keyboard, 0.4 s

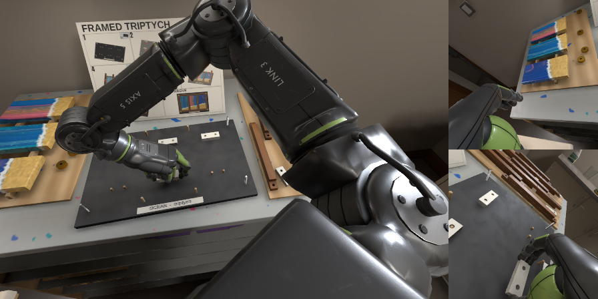R -144 448 294, 1 100 0, 98 -1 20, 51, tips 14 14 124, 24 80 125, 7 80 125, -10 43 56, -22 42 51. L -479 278 54, 0 100 1, 66 1 -75, 96, tips 15 12 123, 21 -106 124, 4 -106 125, -13 -107 122, -28 -104 102. Base. Head -41 50. Camera 493, 0 77 64, 100 0 0

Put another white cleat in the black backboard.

R> d1 f1 w1 x14 thumb 1 0 1
